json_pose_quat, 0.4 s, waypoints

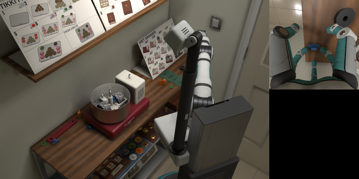R 690 -380 881, 0 0 -100, 93 -36 0, 101, tips 0 -74 147, 62 -20 147, 16 23 147, -44 60 147, -27 -9 147. Base. Camera -821 722 2286, 68 -28 -68, -37 -93 0
{"arm": {"position": [0.690, -0.380, 0.881], "rotation": [0.001, -0.824, -0.566, 0.000], "gripper": 0.101, "thumb": [0.000, -0.074, 0.147], "index": [0.062, -0.020, 0.147], "middle": [0.016, 0.023, 0.147], "ring": [-0.044, 0.060, 0.147], "little": [-0.027, -0.009, 0.147]}, "base": [0.000, 0.000, 0.000]}

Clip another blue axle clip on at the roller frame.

{"arm": {"position": [0.690, -0.380, 0.882], "gripper": 0.096, "thumb": [0.000, -0.073, 0.147], "middle": [0.011, 0.015, 0.148], "ring": [-0.043, 0.060, 0.147], "little": [-0.018, -0.006, 0.148]}}
